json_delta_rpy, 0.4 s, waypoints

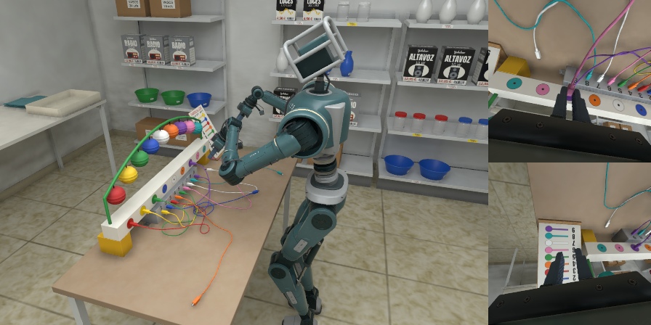R 500 -342 204, 52 21 -82, -38 93 0, 22. L 514 -14 156, 57 0 -82, -1 100 0, 11. Base. Camera -104 1356 890, 28 -84 -46, -95 -31 -1

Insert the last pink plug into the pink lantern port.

{"right": {"position": {"x": 0.4, "y": -0.7, "z": -0.6}, "rotation": {"roll": 0.1, "pitch": 0.0, "yaw": 0.0}}, "left": {"position": {"x": -0.1, "y": -0.8, "z": 0.3}, "grip": 0.00}, "base": {"forward": 0.2, "left": -55.0, "turn_left": 0.0}}
